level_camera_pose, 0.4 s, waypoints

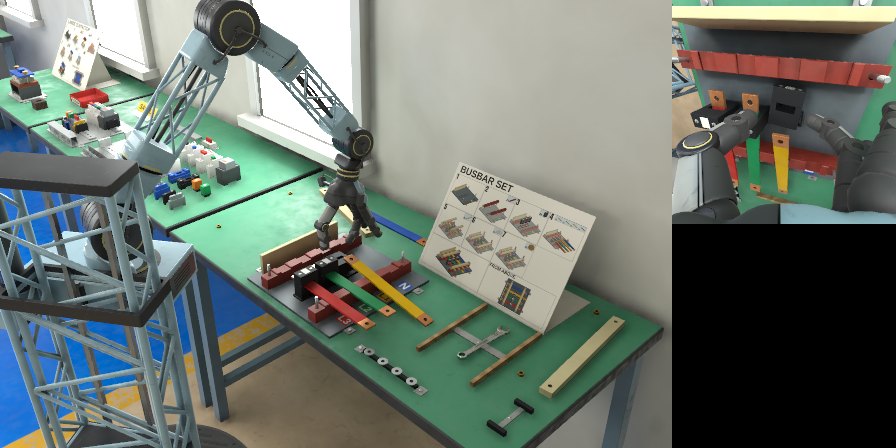R -29 969 1622, -16 98 -14, 73 21 64, 65, tips 0 -49 175, 30 124 158, 0 39 177, -30 120 161. Base. Camera 1066, -2 49 87, 100 4 0
R493742655484598486573521564065t500500500i500500500m500500500r500500500 B500500500

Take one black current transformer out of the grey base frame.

R493756655484598486575521563066t500503500i500502499m500504500r500504496
